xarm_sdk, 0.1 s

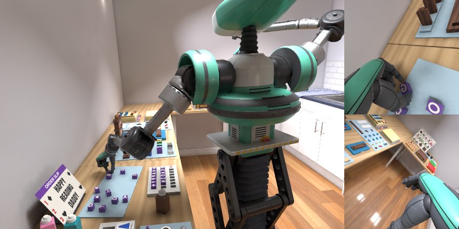R 413 -241 526, 0 0 -100, 100 0 0, 96, tips 15 -12 123, 21 106 124, 4 106 125, -13 107 122, -28 104 102. L 437 541 35, 0 -1 -100, -79 -61 1, 19, tips 15 -23 125, 15 -70 125, 6 -43 74, -10 -40 66, -21 -39 59. Base. Camera -696 509 606, 93 -28 -25, -30 -95 -5
right.set_servo_cartesian([413.5, -240.9, 525.9, -179.9, 0.0, 90.0])
right.set_gripper_position(850)
right.move_thumb(14.9, -12.0, 123.1)
right.move_index(21.1, 105.6, 124.2)
right.move_middle(3.9, 106.3, 125.3)
right.move_ring(-12.6, 106.7, 121.6)
right.move_little(-28.2, 104.3, 102.2)
left.set_servo_cartesian([437.1, 541.0, 34.7, 179.6, -0.3, -52.1])
left.set_gripper_position(164)
left.move_thumb(15.1, -23.3, 124.6)
left.move_index(14.9, -70.3, 125.2)
left.move_middle(6.2, -43.2, 73.9)
left.move_ring(-10.0, -40.0, 65.9)
left.move_little(-21.2, -38.9, 59.5)
base.move(0.0, 0.0, 0.0)

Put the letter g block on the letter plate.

right.set_servo_cartesian([413.2, -241.1, 526.0, -179.9, 0.0, 90.0])
left.set_servo_cartesian([435.9, 541.3, 29.9, 179.8, 0.0, -51.9])
left.set_gripper_position(81)
left.move_thumb(15.1, -29.2, 124.6)
left.move_index(15.4, -61.2, 125.2)
left.move_middle(6.1, -43.4, 74.2)
left.move_ring(-10.0, -39.9, 65.9)
left.move_little(-20.9, -38.9, 59.4)
base.move(-0.1, 0.0, 0.0)
